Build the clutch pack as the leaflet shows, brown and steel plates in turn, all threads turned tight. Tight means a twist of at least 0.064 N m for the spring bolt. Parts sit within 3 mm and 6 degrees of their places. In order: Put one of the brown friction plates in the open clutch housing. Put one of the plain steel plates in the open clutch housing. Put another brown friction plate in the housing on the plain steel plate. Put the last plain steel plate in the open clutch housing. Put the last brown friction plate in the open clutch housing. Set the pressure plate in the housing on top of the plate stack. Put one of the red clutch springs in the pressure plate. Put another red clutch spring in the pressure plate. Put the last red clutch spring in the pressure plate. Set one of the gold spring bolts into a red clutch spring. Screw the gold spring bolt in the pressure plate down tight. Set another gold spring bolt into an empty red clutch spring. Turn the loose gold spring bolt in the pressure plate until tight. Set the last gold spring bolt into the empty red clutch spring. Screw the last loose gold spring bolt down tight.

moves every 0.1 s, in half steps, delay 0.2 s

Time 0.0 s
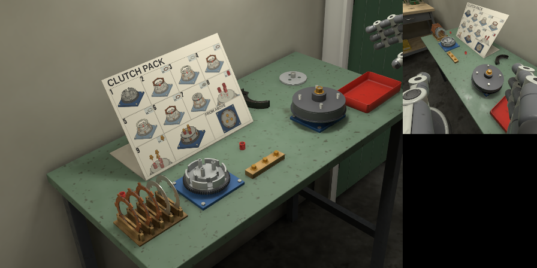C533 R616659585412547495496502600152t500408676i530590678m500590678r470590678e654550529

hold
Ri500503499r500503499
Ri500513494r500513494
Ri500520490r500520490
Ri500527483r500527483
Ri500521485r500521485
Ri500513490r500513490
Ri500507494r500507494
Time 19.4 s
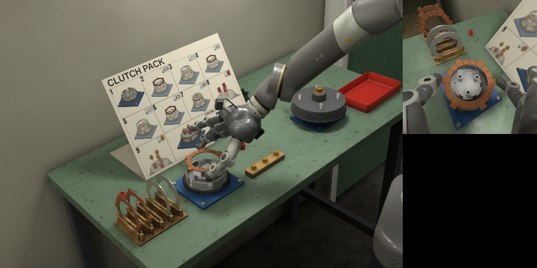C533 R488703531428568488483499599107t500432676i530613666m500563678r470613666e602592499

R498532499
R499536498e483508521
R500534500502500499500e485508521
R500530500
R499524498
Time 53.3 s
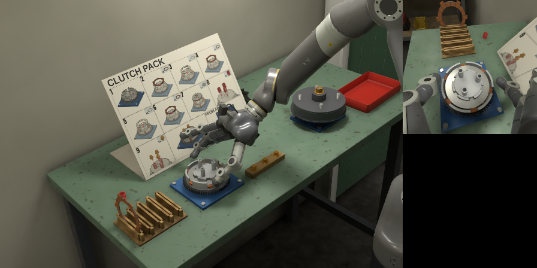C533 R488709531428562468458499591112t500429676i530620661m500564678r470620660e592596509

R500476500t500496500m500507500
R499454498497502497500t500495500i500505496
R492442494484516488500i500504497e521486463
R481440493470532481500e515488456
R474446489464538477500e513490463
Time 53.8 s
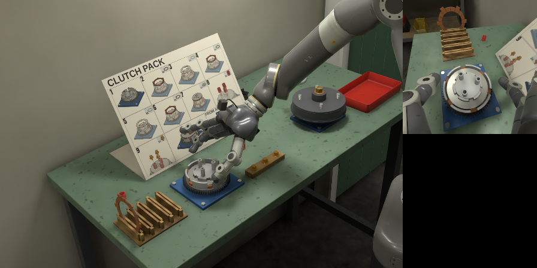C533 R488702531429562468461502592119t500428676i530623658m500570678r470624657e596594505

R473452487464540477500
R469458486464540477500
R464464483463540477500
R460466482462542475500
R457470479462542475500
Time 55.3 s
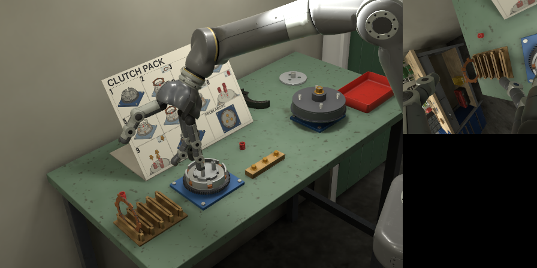C533 R454680510446577466580559505121t500427676i530624658m500571678r470624657e577600494

R470526450455548471500
R472530452455548471500
R475536453455550471500
R476538459460546474500
R481534468465538479500
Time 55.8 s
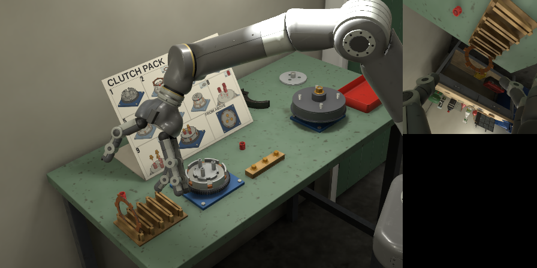C533 R445687496450576458581524447121t500427676i530624658m500571678r470624657e567605490

R486522479475526486500
hold
R500502500
hold
R500500500500500500500
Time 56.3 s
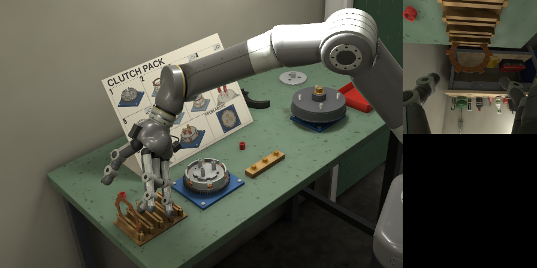C533 R441693490449573454566499425121t500427676i530624658m500571678r470624657e563608488

hold
hold
R500522500
R499546498500502500500
R499558498
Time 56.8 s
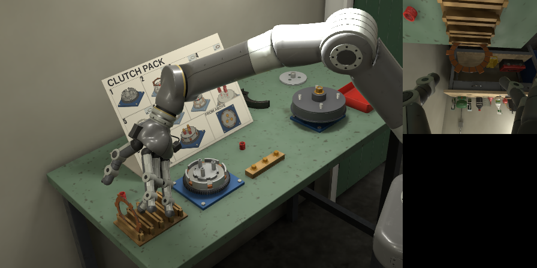C533 R441695490449573454566499425121t500427676i530624658m500571678r470624657e562609488

R502556499
R500550500
R500542500
R502522499
R502506499
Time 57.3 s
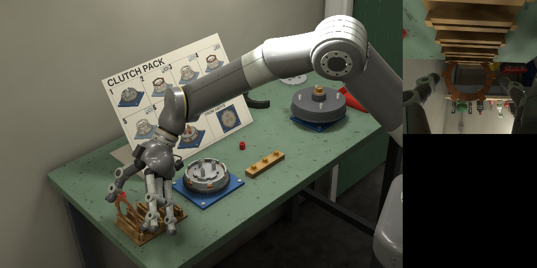C533 R441709489449573454566498425121t500427676i530624658m500571678r470624657e558612489

R500500500
hold
Rt500507500m500496500
hold
Rm500495500
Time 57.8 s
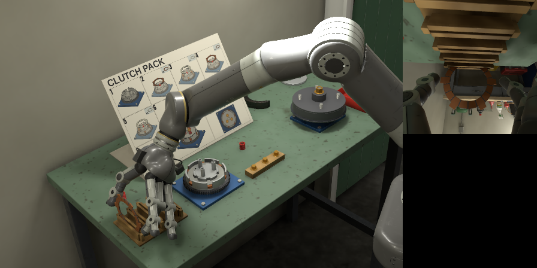C533 R441710490449573454566499425116t500430676i530624658m500569678r470624657e557612489

Rt500502500m500495500
Rm500495500
Rt500501500m500495500
Rt500499500i500500499m500497500r500499501
Rt500501500i500498502r500496503
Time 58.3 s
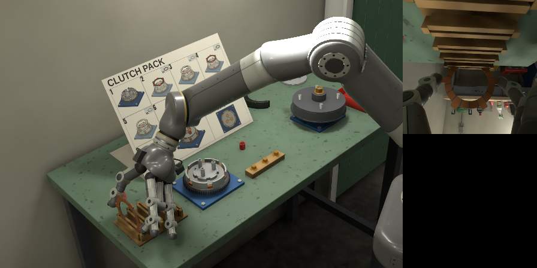C533 R441710489449573454566499425109t500432676i530624658m500564678r470624657e557612489

R500498500t500503500i500497503m500496500r500496504
R500486500i500498501r500495504
R500472500i500498501m500496500r500494505
R500464500t500503500i500498502r500496503
R501460502i500495504r500496503
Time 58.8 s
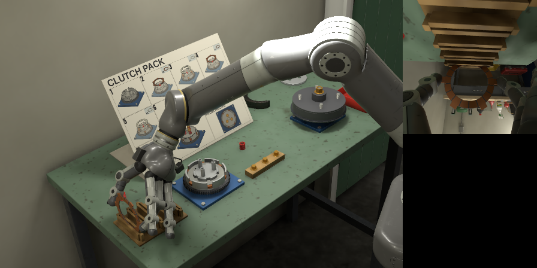C533 R441707489449573454566499424108t500433676i530618662m500564678r470618662e558612489

R502446501502498499500
R505432505507494502500i500498501m500495501r500497502
R519440516522476511500i500499501
R533458530536460517500
R541472536543452521500
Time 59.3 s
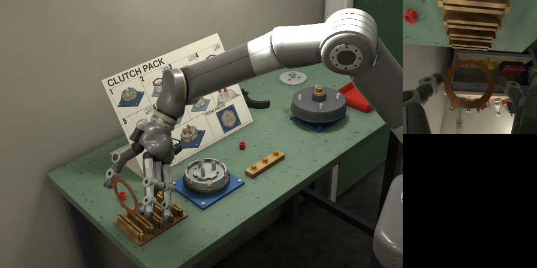C533 R444691492450575457574511434108t500433676i530615665m500564678r470613666e564607488

R544476538545450521500i500501499
R543480536545450521500
R546484537545450521500
R546486539545450521500i500499500
R546486539545450521500
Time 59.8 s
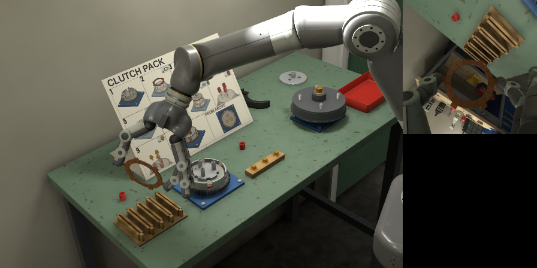C533 R455686502452581467588544481108t500433676i530615665m500564678r470613666e576600490

R546492537547452520500i500498501
R546496539547452520500
R548498539545450521500
R548502539545450521500
R546508539545450521500
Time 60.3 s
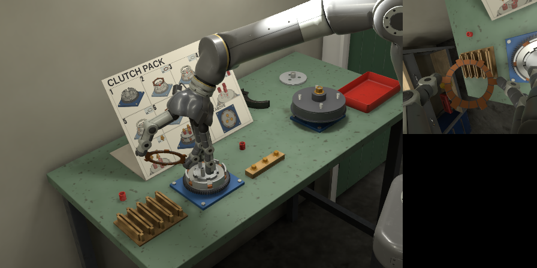C533 R469684514447582480567555549108t500433676i530613666m500564678r470613666e590594492

R546512537545452521500
R543518536543454519500
R541522534542456517500
R535526530538458517500
R530528525533462516500
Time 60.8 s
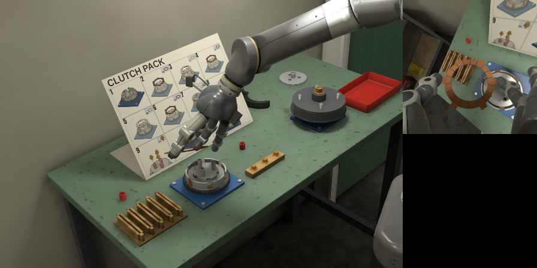C533 R480688523439578487530537588108t500433676i530613666m500564678r470613666e602591493

R525528522533466516500e514498513
R522528519531468514500
R524532520533466516500
R521534517529468515500
R513534511521476509500
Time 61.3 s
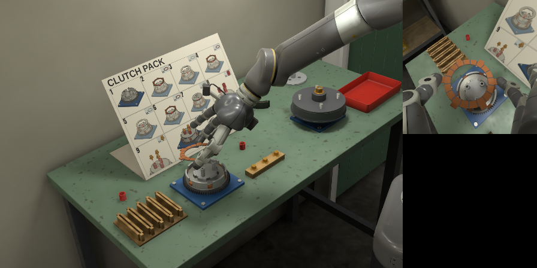C533 R486696529431572489495510599107t500433676i530613666m500564678r470613666e604591495

R508534506512488505500
R502524501
R500510500500498500500
hold
hold
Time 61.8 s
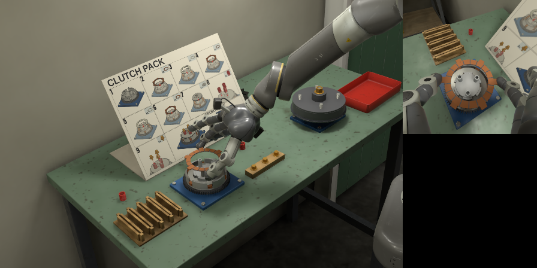C533 R488703531429570488483499599107t500433676i530613666m500564678r470613666e601592498

R501512498
R501528496501500502500
R499534496
R500532500
R500528500
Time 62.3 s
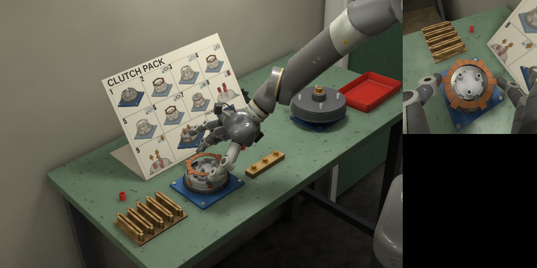C533 R488708530429569488483499598107t500433676i530613666m500564678r470613666e599592500

R500526500
R502516499
hold
hold
hold
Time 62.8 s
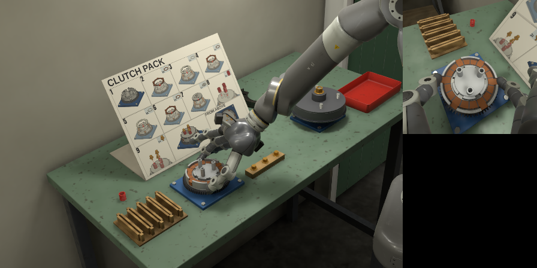C533 R488713530429569488483499598107t500433676i530613666m500564678r470613666e595594502

hold
Rt500502500m500497500
R498500501498500501500t500501500m500499500
Rt500499500m500501500
Rt500497500m500502500
Rt500496500m500503500
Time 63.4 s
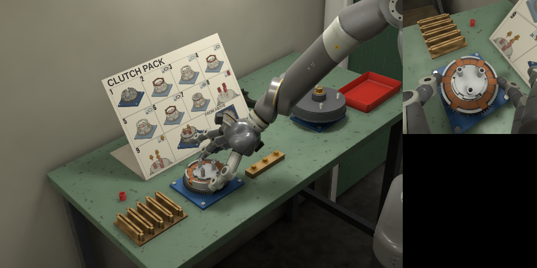C533 R488713530429569488483500598108t500433676i530613666m500564678r470613666e595594502

Rt500495500i500501500m500505500r500501499
Rt500494500i500506496m500506500r500506496
Rt500496500i500508494m500505500r500509493
Ri500508494r500508494
Ri500506495r500504496
R502492499t500509500i500503497m500494500r500505495
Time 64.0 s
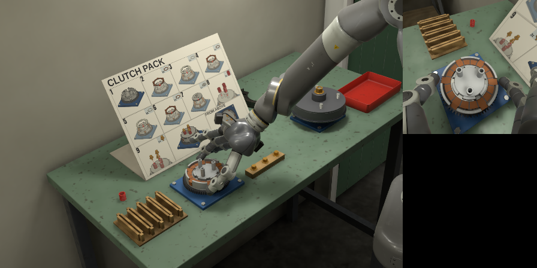C533 R488713530429569488483500598122t500426676i530620661m500572678r470620662e595594502

R502474501t500514500m500489500
R507456510499504498500t500511500i500502498m500488500
R520444534499512498500t500507500m500488500
R535444559499518498500t500504500m500488500
R548458576499520496500t500504500m500488500
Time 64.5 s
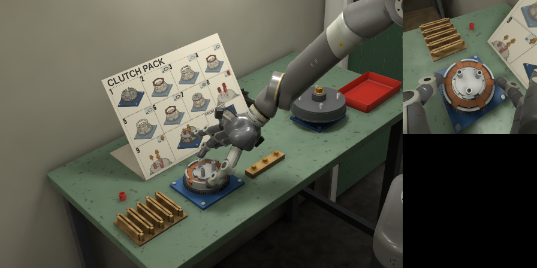C533 R489706532429570489485500599100t500437676i530621660m500561678r470619662e602592499

R553474585497522497500t500507500m500488500
R551484586497522497500t500509500m500488500
R553488587499524496500t500509500m500488500
R553492587499524496500t500509500m500488500
R553494587499522496500t500511500m500488500
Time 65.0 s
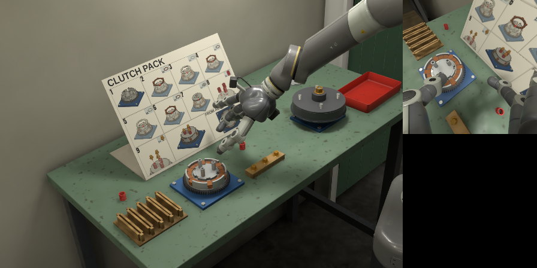C533 R504697557430572504508502600071t500446676i530622660m500541678r470619662e609590497

R553498587499522496500t500512500m500487500
R554498589499524496500t500512500m500495500
R556500588499524496500t500512500m500494500
R553502587499522496500t500512500
R553504587501522496500t500512500
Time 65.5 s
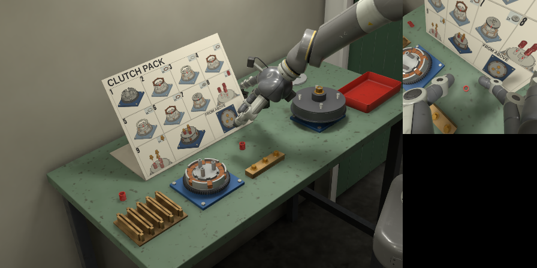C533 R519696581435574517529503596041t500462676i530622660m500527678r470619662e609591500

R554504589501524498500t500502499i500502498m500495498r500504497
R553504587499524498500t500501500i500503497m500499500r500505495
R554504589499524496500t500502500m500499500
R553506587499522496500t500504500i500501499m500498500r500499500
R553508587499522496500t500501500i500504496m500501500r500502499
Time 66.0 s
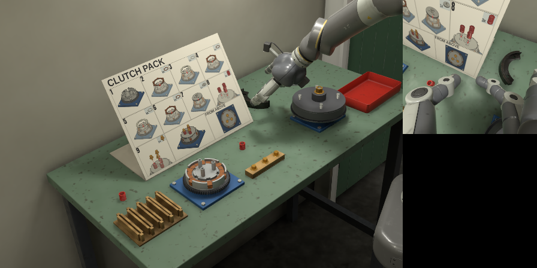C533 R533697603441576529547503588029t500470676i530621660m500522678r470622659e605592507

R553508587499524496500t500503500
R551508587501524496500t500502500
R553508587501522496500
R553510587499522498500
R553512587499524498500
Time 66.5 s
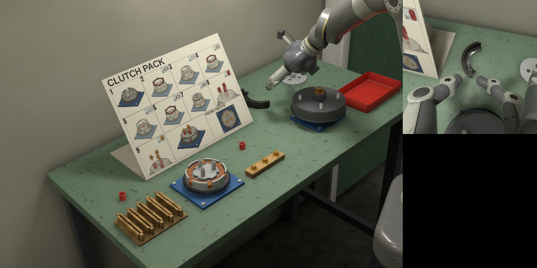C533 R547699628451578539565502576026t500474676i530620661m500523678r470625657e599597519

R551512586499524496500
R551512587501524496500
R553514587501524498500
R550516584499522498500
R546516575499520496500
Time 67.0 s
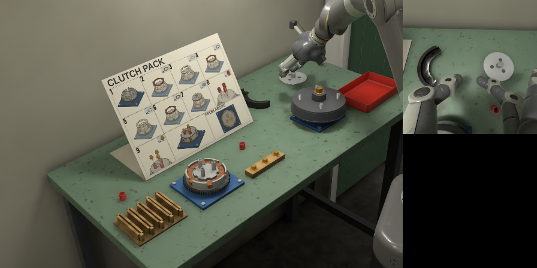C533 R562703652463580547580502560026t500474676i530620661m500523678r470625657e593605533

R532514555501514498500
R520508534502510499500
R510502514502506499500
R501502504
hold
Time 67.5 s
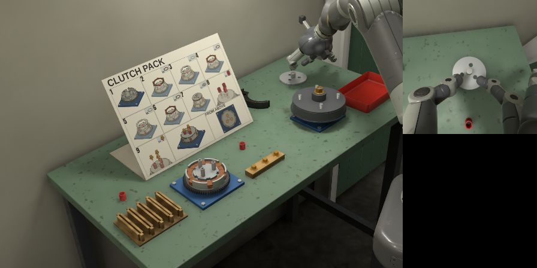C533 R572706668471581551588501548026t500474676i530620661m500523678r470625657e589612542

hold
R493516504500498500500
R486534508500494500500
R483542515
R486536516
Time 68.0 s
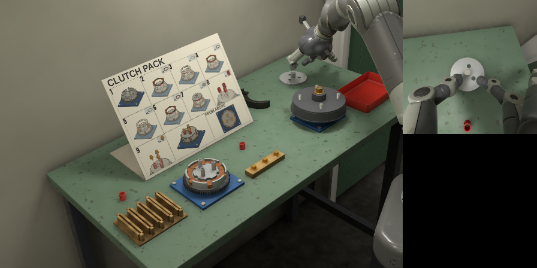C533 R570709669471581551587500549026t500474676i530620661m500523678r470625657e589614544

R488528516
R490524515
R494514510
hold
hold
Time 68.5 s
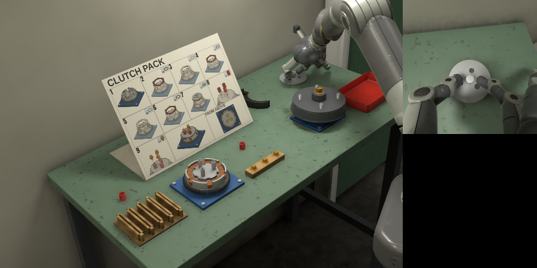C533 R567718673470581550586501550026t500474676i530620661m500523678r470625657e587619549

hold
Rt500504500m500496500
Rm500495500
Rt500505500
Rt500505500m500495500
Rt500505500m500495500
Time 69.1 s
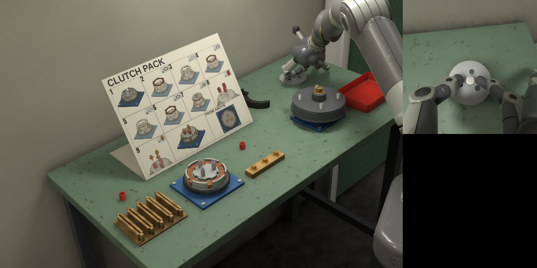C533 R567718673470581551587501550020t500477676i530620661m500520678r470625657e587619549

Rt500505500m500501500
Rt500501500i500504496m500497499
Rt500502499i500502499m500493498r500496503
R500498500i500499501r500494505
R496480495500498500500t500503499i500497502r500493506
R492460486i500496503m500495498r500492506
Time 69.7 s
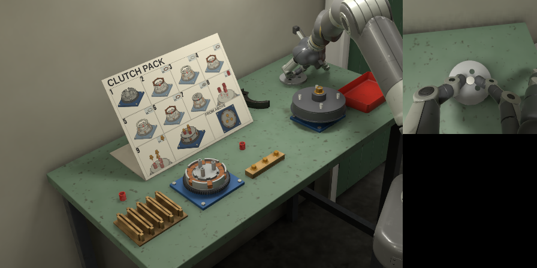C533 R567718673470581551587501550014t500480676i530621661m500518678r470622659e587619549

R479442462500496500500r500493505
R466436437499494498500i500496503
R455442421500494500500i500495503r500496502
R451452414500494500500
R451462412499494498500i500496502m500494498r500498501
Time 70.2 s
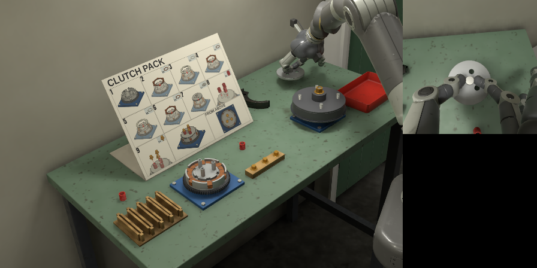C533 R562705663469581550585500553014t500480676i530615665m500517678r470613666e588609535

R450464410498494501500i500497502r500499501
R448468409498492501500r500499501
R450470408498492501500i500498502r500498501
R447474407498494499500
R448476409499494498500
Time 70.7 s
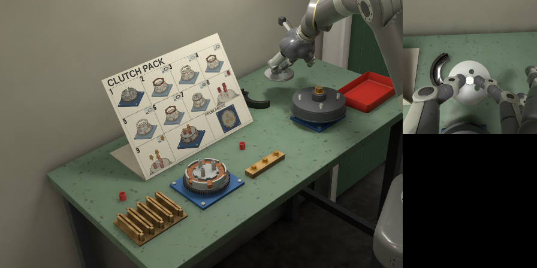C533 R548695638465581548581500558014t500480676i530609668m500517678r470609668e592598515

R447478407500492500500
R447480407498492501500
R447482407498494501500
R447484407498494501500
R449484406500492500500
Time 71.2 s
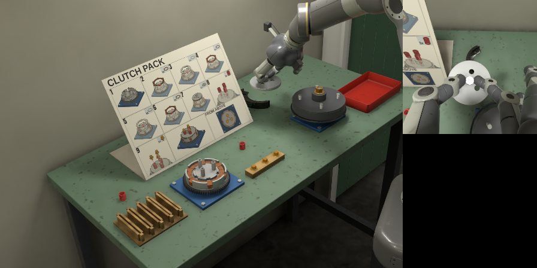C533 R534689613463581546578500563014t500480676i530608669m500517678r470608669e601592499

R449486406499492498500
R447488407498494499500
R447490407498494501500
R447492407500494500500
R449496406500494500500
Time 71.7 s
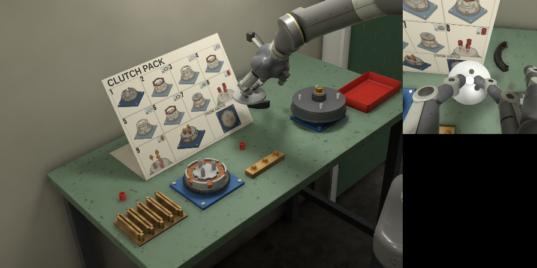C533 R519686587460581543574500568014t500480676i530608670m500517678r470608669e612590493

R447498405498492501500
R449500404498492501500
R449506404498494501500
R449510406500494500500
R447514407500492500500
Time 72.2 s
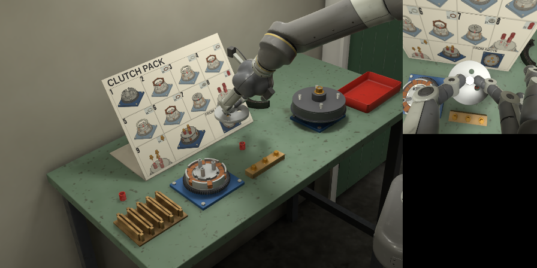C533 R505685561457581540569500572014t500480676i530608670m500517678r470608669e615589491

R450520410498492501500
R454534415498492501500
R458542422500494500500
R469538442500496500500
R479526462498496501500
